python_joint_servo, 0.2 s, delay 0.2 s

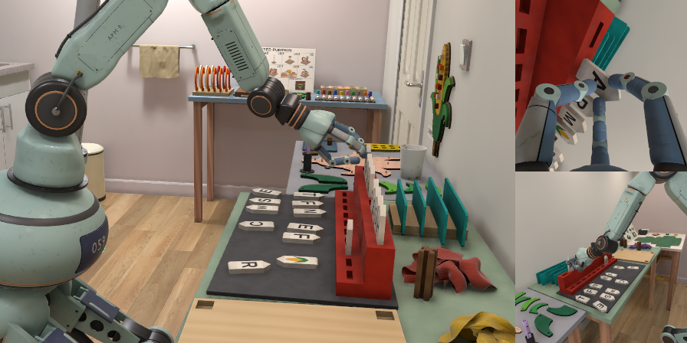R joints -24 25 115 -141 37 156, 599 178 885, 87 0 -49, 49 -2 87, 22, tips 0 -15 144, 20 8 146, -19 8 146. Torso joints 155. Base. Camera 527 -1133 1204, -12 95 -27, 99 13 2
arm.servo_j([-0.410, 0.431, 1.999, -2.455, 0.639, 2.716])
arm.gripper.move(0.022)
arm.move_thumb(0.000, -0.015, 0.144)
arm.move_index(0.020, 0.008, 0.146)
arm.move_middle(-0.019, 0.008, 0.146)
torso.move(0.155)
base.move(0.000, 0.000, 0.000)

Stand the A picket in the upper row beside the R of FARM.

arm.servo_j([-0.408, 0.452, 1.999, -2.476, 0.655, 2.739])
arm.gripper.move(0.007)
arm.move_thumb(0.000, -0.015, 0.145)
arm.move_index(0.011, 0.006, 0.143)
arm.move_middle(-0.011, 0.006, 0.143)
